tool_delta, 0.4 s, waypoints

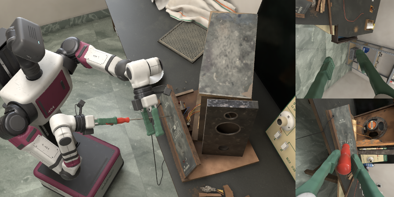R -234 1143 715, 83 46 32, 55 -76 -34, 21. L -54 991 575, 23 64 -73, 50 -72 -48, 48. Camera 1349, -6 81 58, 100 8 0

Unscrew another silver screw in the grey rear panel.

R500499500500504586479 L499500500
